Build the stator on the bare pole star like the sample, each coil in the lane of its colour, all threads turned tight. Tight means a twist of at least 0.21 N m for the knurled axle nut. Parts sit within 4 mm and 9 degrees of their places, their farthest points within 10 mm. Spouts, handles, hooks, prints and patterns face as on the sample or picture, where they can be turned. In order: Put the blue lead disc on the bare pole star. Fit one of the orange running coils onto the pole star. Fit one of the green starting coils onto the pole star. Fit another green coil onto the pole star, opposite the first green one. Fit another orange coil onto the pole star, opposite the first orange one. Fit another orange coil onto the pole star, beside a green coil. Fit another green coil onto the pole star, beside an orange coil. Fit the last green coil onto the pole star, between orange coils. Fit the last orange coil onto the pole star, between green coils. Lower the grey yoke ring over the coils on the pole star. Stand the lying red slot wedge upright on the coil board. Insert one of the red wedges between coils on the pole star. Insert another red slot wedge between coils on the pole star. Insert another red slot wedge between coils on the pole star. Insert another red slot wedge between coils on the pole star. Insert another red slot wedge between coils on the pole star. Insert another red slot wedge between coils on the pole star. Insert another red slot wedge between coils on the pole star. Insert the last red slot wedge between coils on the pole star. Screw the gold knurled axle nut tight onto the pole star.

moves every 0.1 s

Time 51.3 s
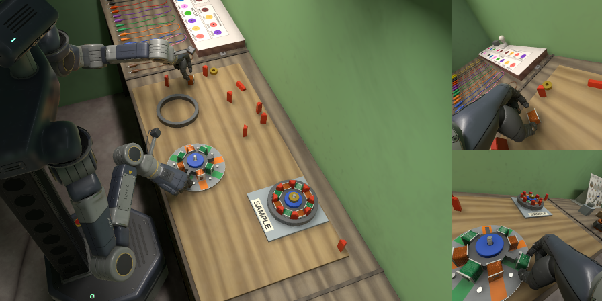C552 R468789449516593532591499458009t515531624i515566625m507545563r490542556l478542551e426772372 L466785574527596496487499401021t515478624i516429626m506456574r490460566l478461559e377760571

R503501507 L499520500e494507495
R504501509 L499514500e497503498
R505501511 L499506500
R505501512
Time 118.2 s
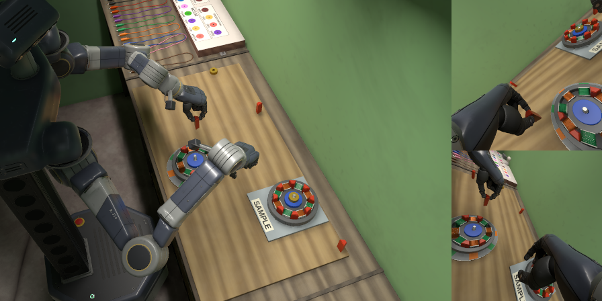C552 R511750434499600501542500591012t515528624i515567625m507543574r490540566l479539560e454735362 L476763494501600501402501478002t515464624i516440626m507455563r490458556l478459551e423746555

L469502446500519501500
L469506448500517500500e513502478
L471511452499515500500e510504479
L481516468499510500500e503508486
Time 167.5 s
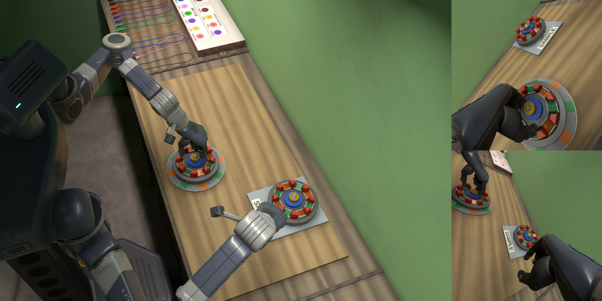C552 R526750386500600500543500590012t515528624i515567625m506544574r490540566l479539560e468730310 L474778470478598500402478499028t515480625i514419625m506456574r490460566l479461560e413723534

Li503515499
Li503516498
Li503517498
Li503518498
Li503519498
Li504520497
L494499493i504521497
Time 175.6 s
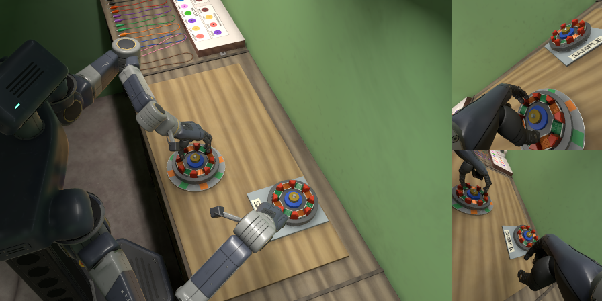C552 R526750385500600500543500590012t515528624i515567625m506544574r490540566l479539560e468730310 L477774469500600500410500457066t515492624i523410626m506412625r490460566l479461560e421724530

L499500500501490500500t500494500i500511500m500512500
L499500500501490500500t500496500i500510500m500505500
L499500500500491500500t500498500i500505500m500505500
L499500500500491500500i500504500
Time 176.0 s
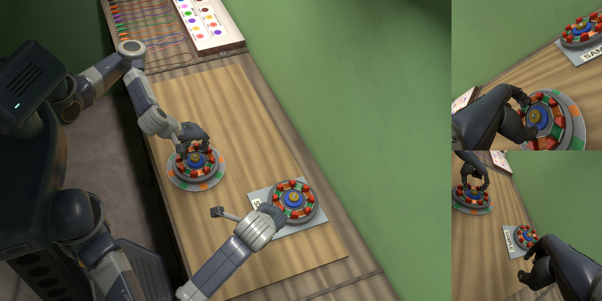C552 R526750385500600500543500590012t515528624i515567625m506544574r490540566l479539560e468730310 L477774469500600500417500444046t515484624i523423626m506423625r490460566l479461560e426725527

L499499500500490500500t500499500m500502500
L499500500500490500500t501494499i500505499m500504499r500500498l500499498
L499503500500491500500t500499500i500501500m500500499r501500500l500499500e509495494
L499505500500492499500m500499500r500500501e509488495
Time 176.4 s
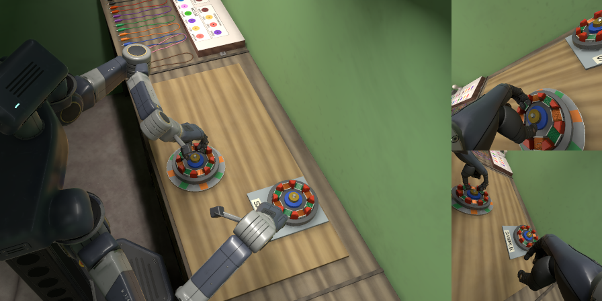C552 R526750385500600500543500590012t515528624i515567625m506544574r490540566l479539560e468730310 L477774469500600500427500432038t515480624i523427625m506427625r490460565l479461559e430725524

L499508501500495499500r500500501l500500501e505493497
L498510501500498500500
L499509500
L499508500
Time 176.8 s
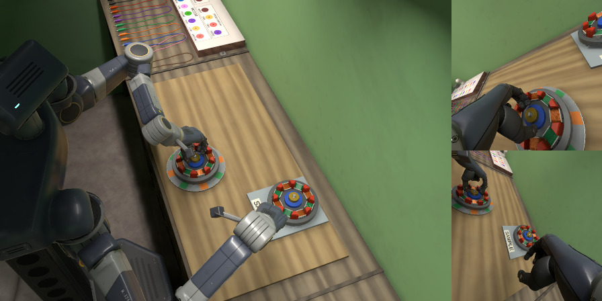C552 R526750385500600500543500590012t515528624i515567625m506544574r490540566l479539560e468730310 L477778469500600500430500429042t515482624i523425626m506425625r490460566l478460560e432724523

hold
hold
hold
L499500500t500494500i500506500m500505500
hold
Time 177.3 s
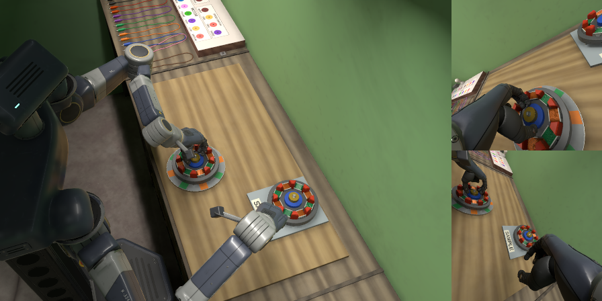C552 R526750385500600500543500590012t515528624i515567625m506544574r490540566l479539560e468730310 L477780469500600500430500429040t515481624i523427626m506426625r490460566l478460560e432725523

Li500506500m500505500
L499500501t500496500i500506500m500505500
Lt500496500i500506500m500505500
Lt500499500i500501500m500505500
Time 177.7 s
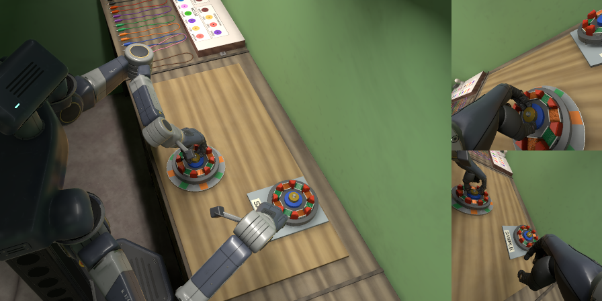C552 R526750385500600500543500590012t515528624i515567625m506544574r490540566l479539560e468730310 L477780469500600500430500429028t515475625i524433626m506433625r490460566l478460560e432725523

L499500500t500501500m500502500
Lt500493499i500506499m500502499r500500499l501500499
Lt501486497i499509498m500504498r500500497l501500498
L499500500500502500500t501487497l501500497
L499500500500510500500m500505498r500500497
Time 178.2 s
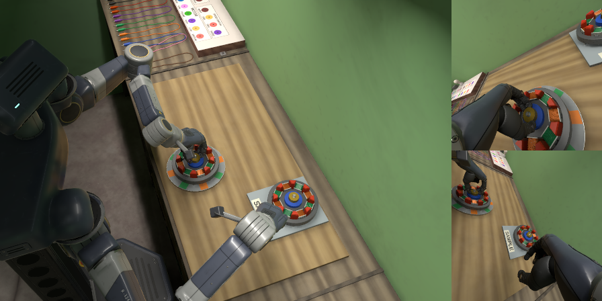C552 R526750385500600500543500590012t515528624i515567625m506544574r490540566l479539560e468730310 L477780469500600500428500431025t515474625i524434626m506434625r490460563l479460557e431725523

L499499500500520500500r500500497l500500498
L499500500500532500500t501488497r500500497l500500498e471485522
L499500500500542500500t500487496i499509497m500505498r500500497l500500498
L498499500499546500500t499485496r500500497l501499498e453480525
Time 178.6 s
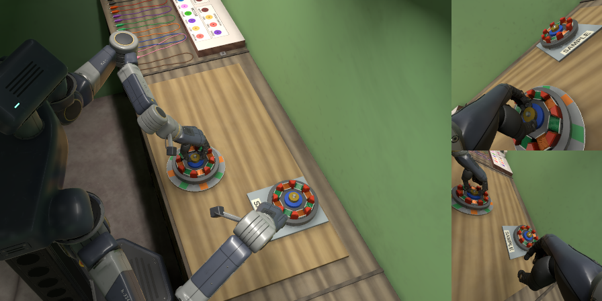C552 R526750386500600500543500590012t515528624i515567625m506544574r490540566l479539560e468730310 L477780469499600501403499477024t519473624i524434626m506435625r490460560l479460555e419720532

L498500500499546500500t497484496i499510497m500506498l500499498
L498500499499542500500t495485496r500499498l500499498
L498500498499538500500t493486496r500499498l500500498e483466504
L498500500500534500500t491487496l500499498
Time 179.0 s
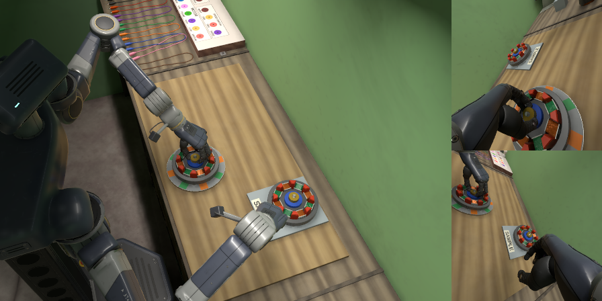C552 R526750385500600500543500590012t515528624i515567625m506544574r490540566l479539560e468730310 L477780469499600501407499537022t521471624i524435625m505434625r490459557l479459552e406708537

L499499501500530500500
L500499502499528500500t489488496r499499499
L500500503500528500500e497525503
L501499504500532499500t488488496i499506498m500508497r499498499e495555504
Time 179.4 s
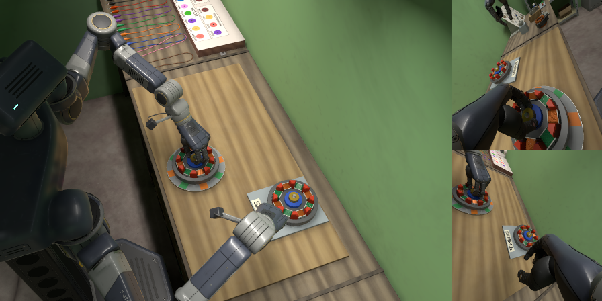C552 R525750385500600500543500590012t515528624i515567625m506544574r490540566l479539560e468730310 L477780469500600501432499573022t520472624i524437625m506434625r490458556l478458551e404706538

L501499503499537500500e504562498
L500500502499536501500
L499500500500530501500
L498499499500521500500
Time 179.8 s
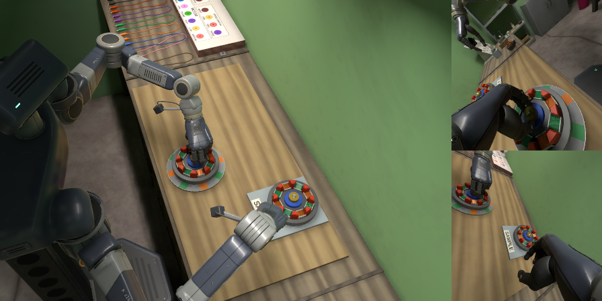C552 R526750386499600500543500590012t515528624i515567625m506544574r490540566l479539560e468730311 L478780469500600500472500596023t512472624i524433626m505436624r490457556l478458551e407724536

L496499499500510500500i498512497m501505498
hold
hold
L496500499t499487497
Lt500493498i500506498m500503499
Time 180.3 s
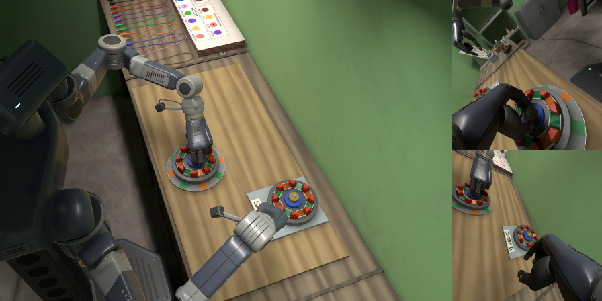C552 R526750385500600500543500590012t515528624i515567625m506544574r490540566l479539560e468730310 L478780469501600500477500597024t512473624i524433626m506435625r490457556l478458551e409725536

L497499499t500499500i500499500m499500500
Lt500501500i500498500m500498500
Lt500502500i500497500m500497500
Lt500503500i500496500m500497500
Lt501507500i500493500m500493500r500501502l500501501
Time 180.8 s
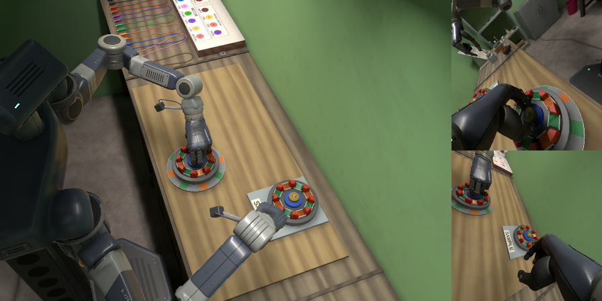C552 R525750386500600500543500590012t515528624i515567625m506544574r490540566l479539560e468730310 L477780469500600500477500597030t512476624i524430626m506432625r490457556l478458551e409725536

L499499500500495500500t502506500i500495500r501503503l500500503
L499499500500486500500t502504500m501495500r500502506l500501503
L498500500500480500500t502501500r500501504l501502506e487493505
L498500501500478500500r500500503
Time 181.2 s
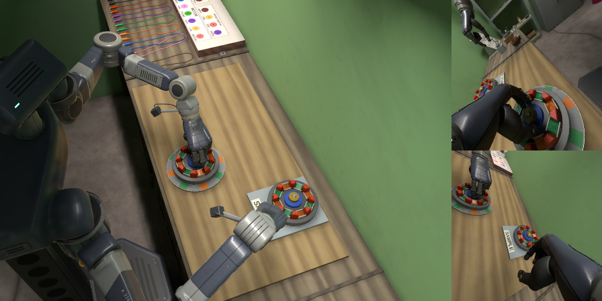C552 R526750386500600500543500590012t515528624i515567625m506544574r490540566l479539560e468730310 L477780469500600500456500590041t514481624i524425626m506425625r490460562l478460556e405724537

L499499500500482500500r500500502l500500503
Lr500500502l500500502
Lr500500502
Lr500500502
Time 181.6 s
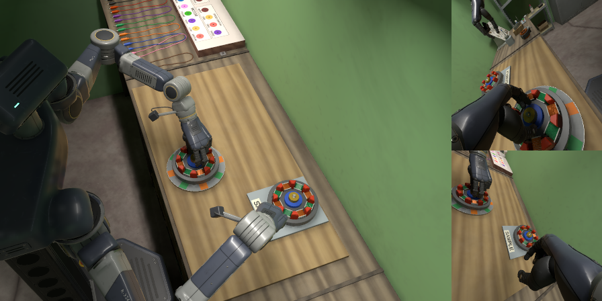C552 R526750386500600500543500590012t515528624i515567625m506544574r490540566l479539560e468730310 L477780469499600500446500584042t515481624i524425626m507425625r490460564l478461559e403722538

Lr500500502
Lt500496500i500506499m500504500
L499500501500499499500
Lt500496500i500505500m500504500
L499500500t500497500i500504500m500504500
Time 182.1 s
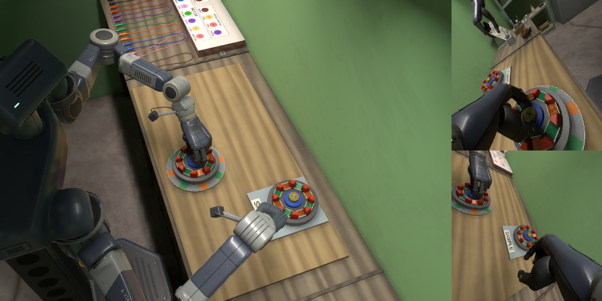C552 R526750386500600500543500590012t515528624i515567625m506544574r490540566l479539560e468730310 L477780469500600500445500584033t515478624i524430625m506429625r490460566l478461559e403722538

Lt500497500i500504500m500504500
Lt500497500i500504500m500504500
Lt500497500i500499500m500504500
L499500500t500501500i499500500m500499500
Lt501485496i499507498m500506497r500500499l501500499
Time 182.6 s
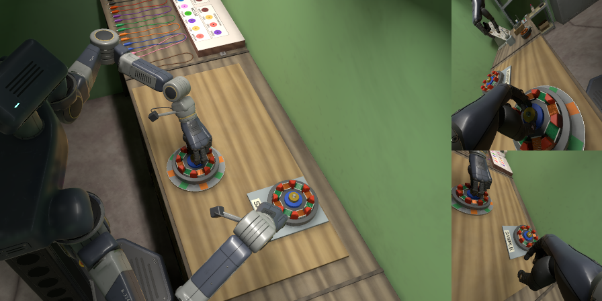C552 R526750385500600500543500590012t515528624i515567625m506544574r490540566l479539560e468730310 L477780469500600500445500584028t515475624i524432625m506433625r490460566l478461559e403722538

Lt503471490i498515496m499513495r500500497l501500497
L499500500500506500500m499513495
L499499500500516500500t503472490i498515496m499513495r500500497e509506497
L499499500500528500500t502471489i498515495m500513495r500500497l501500498
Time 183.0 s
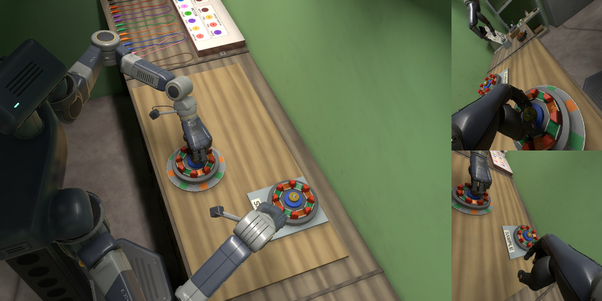C552 R525750386500600500543500590012t515528624i515567625m506544574r490540566l479539560e468730310 L477780469500600500455500589023t517472624i524434625m505435624r490460563l479461556e404723537

L499500499500539500500t501468487i498518494m500515494l501499498e529509489
L498500499500546500500t498465484i497521492m500516493r500500497l500500498
L497499500501549500500t495463483i497522492m500516493l500500498e543501480
L497499500501544500500r500499497l500500498
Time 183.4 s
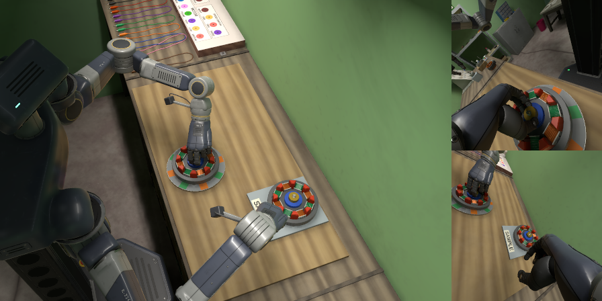C552 R526750386500600500543500590012t515528624i515567625m506544574r490540566l479539560e468730310 L478780469501600500518500598021t523471623i523433625m504437624r490460559l479460554e419726531

L496499500500535500500t492464483l500499498e530495483
L495499501500523501500t489464483i498524491
Lt486464483m502511494r500499499l500499499
hold
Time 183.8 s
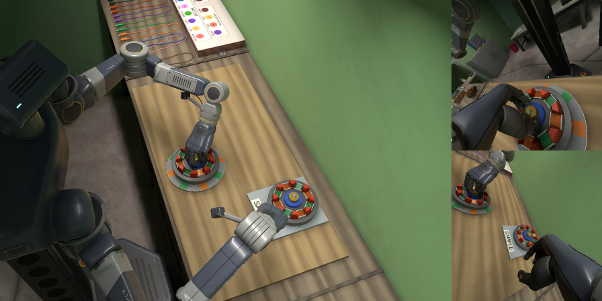C552 R526750385499600500543500590012t515528624i515567625m506544574r490540566l479539560e468730310 L478780469500600499550501587019t528470623i523433625m504440624r490459557l479459552e428725526

L495499502501502500500t484464483r499499499l500499499
L494499502t483464482r499499499
hold
Lt491481494i499512497m501505497
L494498502t501500500i499500500m500501500r501500501
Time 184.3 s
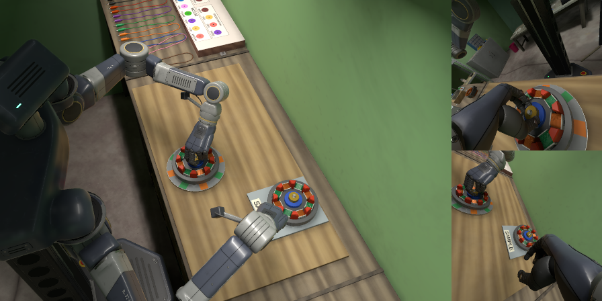C552 R526750385499600500543500590012t515528624i515567625m506544574r490540566l479539560e468730310 L479780469501600499550500587020t527471623i524433625m505440624r490458556l478458551e427725526

Lt500501500i500499500m500498500
Lt500502500i500497500m500497500
Lt500502500i500496500m500496500
L499498502t497507500i500493500m500491500r499501502l500501502
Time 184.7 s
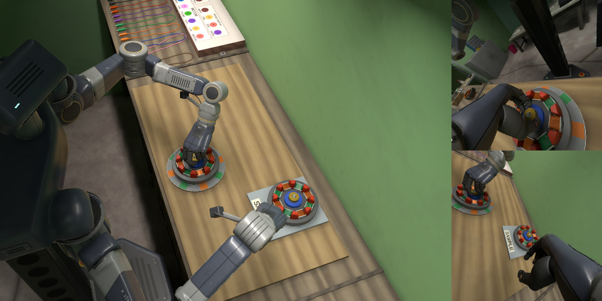C552 R525750385500600500543500590012t515528624i515567625m506544574r490540566l479539560e468730310 L477779469500600499551500586027t528474623i523430626m504435624r491458557l478458551e427725526

L499492503t492507501i500496500m501490501r499500503l501502503
L498484504t490505501m502491501r500501503l501502506
L494476515500495500500t492502501m502497501l500500504
L488470533500486500500t495500500m501500500r500500502l500500502e470486520
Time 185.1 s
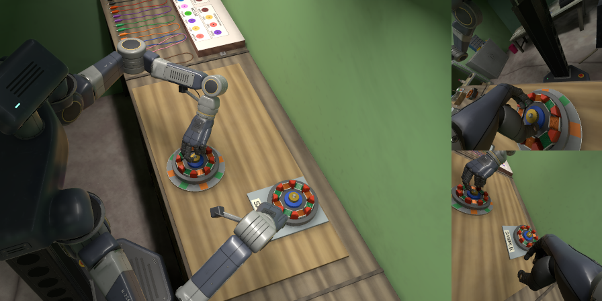C552 R526750385499600500543500590012t515528624i515567625m506544574r490540566l479539560e468730310 L476773472500600500549500587040t518481625i523425626m506425626r490459561l479460556e425722528

L482470546500479500500t497500500r500500502l500500502e456483525
L479472552500475500500e446486524
L479475553500473500500r500500502l500500502e447491518
L481475552500474500500r500500502e451491512
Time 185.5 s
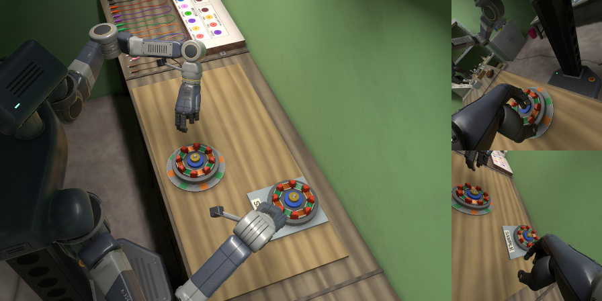C552 R525750386500600500543500590012t515528624i515567625m506544574r490540566l479539560e468730310 L468760494501600500514500599040t515481625i523425626m506426625r490459563l478460558e402716539

L484479544500479500500e461490507
L488485531500487500500r500500502l501501501e475493504
L493491518500494501500e489497501
L497496507501498501500e497497500
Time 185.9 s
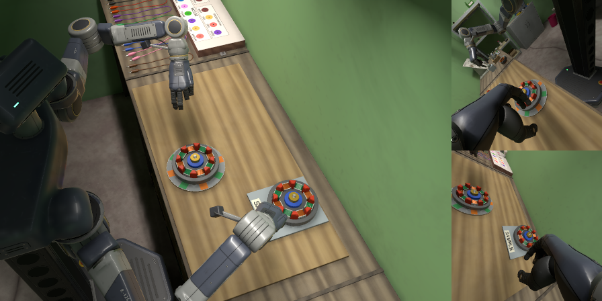C552 R525750386500600500543500590012t515528624i515567625m506544574r490540566l479539560e468730310 L463753509500600499492501600040t515481625i523425626m506426625r490459565l479461560e389713540

hold
L499500499500500500500
hold
hold
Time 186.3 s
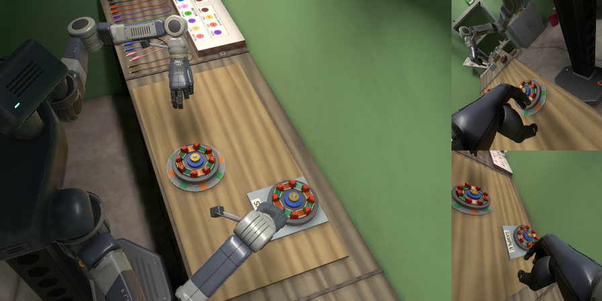C552 R526750386500600500543500590012t515528624i515567625m506544574r490540566l479539560e468730310 L463753509500600500491500600040t515481625i523425626m506426625r490459565l479461560e389713540

hold
hold
hold
hold
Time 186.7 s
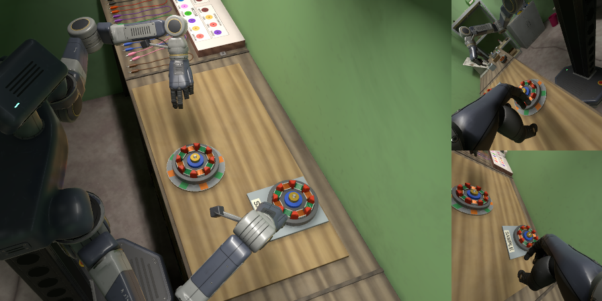C552 R526750386500600500543500590012t515528624i515567625m506544574r490540566l479539560e468730310 L463753509500600500491500600040t515481625i523425626m506426625r490459565l479461560e389713540

hold
hold
hold
hold
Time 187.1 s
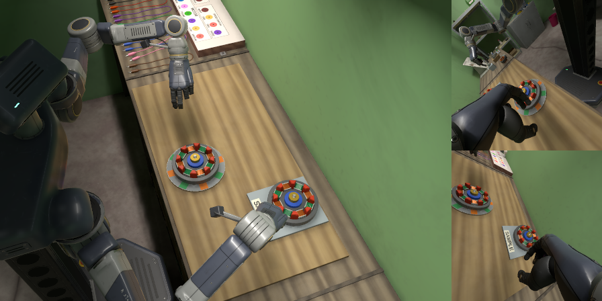C552 R526750386500600500543500590012t515528624i515567625m506544574r490540566l479539560e468730310 L463753509500600500491500600040t515481625i523425626m506426625r490459565l479461560e389713540

done
